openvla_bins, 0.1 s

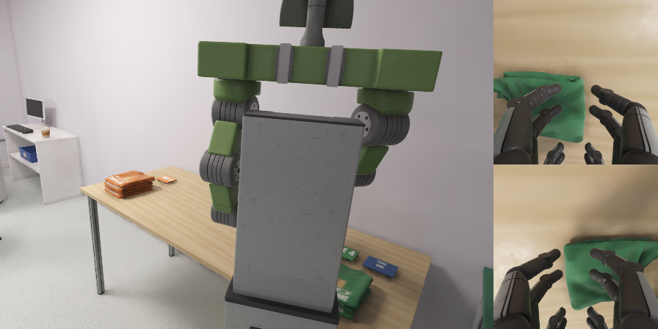R 163 294 1384, -2 98 18, 76 14 -64, 44, tips 19 -30 147, 18 30 147, -18 30 147, -18 -30 146. L 73 318 1284, 4 96 27, -75 -15 65, 44, tips 18 30 146, 18 -30 146, -18 -29 146, -18 30 146. Base. Camera 733, 6 -96 -29

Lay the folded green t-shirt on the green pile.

127 131 129 130 128 126 88 128 128 128 128 128 128 128 128 128 128 128 128 127 131 130 127 128 129 89 128 128 128 128 128 128 128 128 128 128 128 128 128 128 128
